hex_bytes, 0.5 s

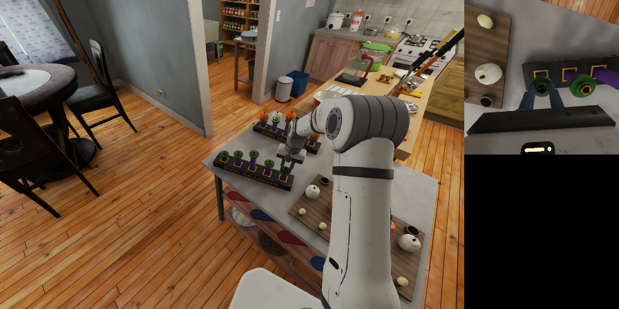R 250 637 550, -1 100 0, -92 -1 40, 27. Base. Camera 745, 0 71 71, 100 0 0

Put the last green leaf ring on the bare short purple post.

8017FD8A7800800800FFF800800800
